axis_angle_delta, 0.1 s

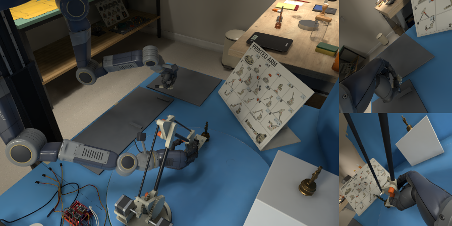R 614 73 118, 11 97 -19, 99 -11 2, 28, tips 16 26 124, 21 69 125, 4 69 125, -13 64 121, -28 66 110. L 382 414 81, 2 -1 -100, -15 -99 1, 2, tips 18 -34 107, 19 -57 108, 7 -45 63, -10 -42 56, -22 -42 51. Base. Camera 838 -548 816, -33 69 -65, 90 43 -1

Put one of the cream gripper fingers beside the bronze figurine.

right position: 0.0 0.0 0.0; gripper: 1.3; thumb: 0.1 1.5 -0.4; index: -0.1 -1.1 -0.3; middle: 0.1 -0.5 -0.1; ring: 0.0 0.0 0.0; little: 0.0 0.1 0.0
left position: 2.0 -2.1 0.4; rotation: -0.02 0.00 -1.00 9.3; gripper: 0.0; thumb: 0.1 -0.7 -0.3; index: 0.1 0.5 -0.3; middle: 0.0 0.0 0.0; ring: 0.0 0.0 0.0; little: 0.1 0.0 0.0
base: 0.0 0.0 0.0
